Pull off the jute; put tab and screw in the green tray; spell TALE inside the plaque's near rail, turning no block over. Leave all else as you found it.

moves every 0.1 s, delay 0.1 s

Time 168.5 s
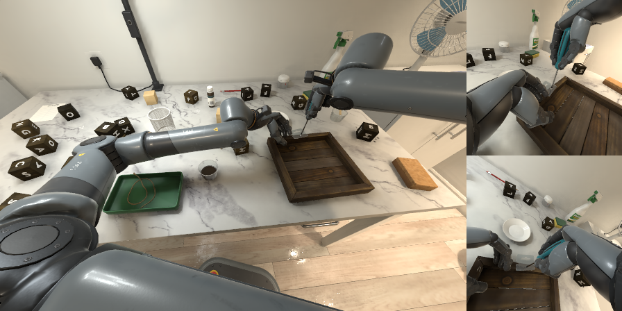C550 R565579364498600500542501591002t524536622i525562626m506546619r486543556e610522270 L546597354567569470457503410034t517478624i526428625m506428624r485427621e419578316 E513550

R499502504499554498500e463491537 Lr500497502
R500501504499554498500e458492536
R500501504500553498500e458498533
R501501504500544498500e465502526
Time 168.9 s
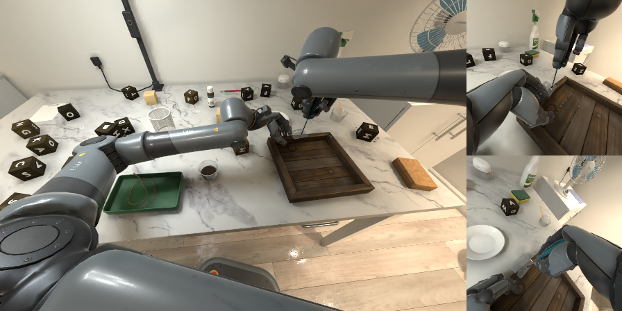C550 R565579364497600500591502541001t524536622i525562626m506546619r486543556e598519282 L547597354567568470457503410034t517478624i526428625m506428624r485428621e419578316 E513550

R501501503499531498500e473500517
R501501502499517498500
Rt498515494
Rt498512495i498484494m500502500
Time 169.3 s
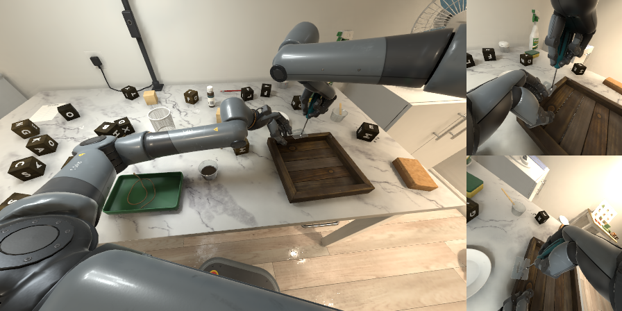C550 R564579365499600500600501493001t524536622i525562626m506546619r486543556e586519290 L547597353567568470457503410034t517478624i526428625m506428624r485428621e419578315 E513550

Rt498514495m500501500
R501501501500498499500t498515494i498483494m500500499
R498503500500492499500m500500501
R496506499500483499500 Lr500496501
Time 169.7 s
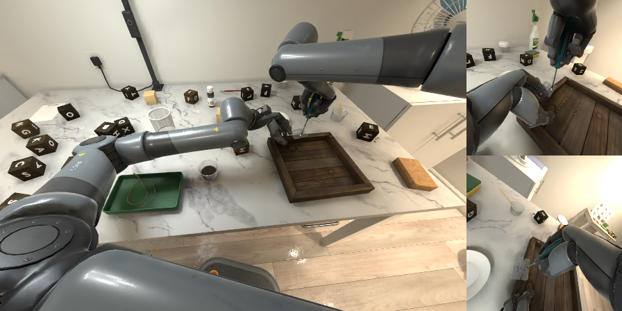C550 R564579365499600500600501495001t524536622i525562626m506546618r486543556e587519289 L547597353567568470457503410034t517478624i526428625m506428624r485428621e419578315 E513550

R497507498500469499500
R499507498499455500500
R501507499499449501500
R502506499499448501500
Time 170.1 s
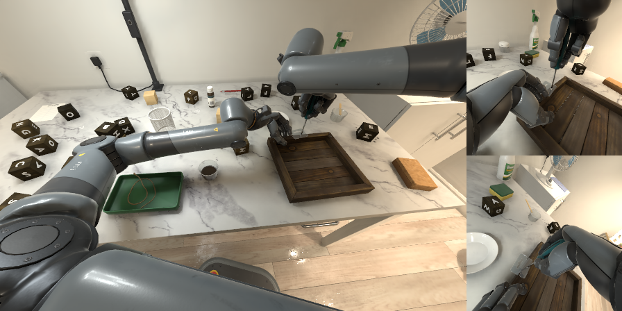C550 R563579364501600501589499546001t525536622i525562626m506545618r486543556e600518280 L547597354567568470457503410034t517478624i526428625m506428624r485427621e419578316 E513550

R502506499498448500500
R501506500498447500500
R502506500499447501500
R503506500499448502500
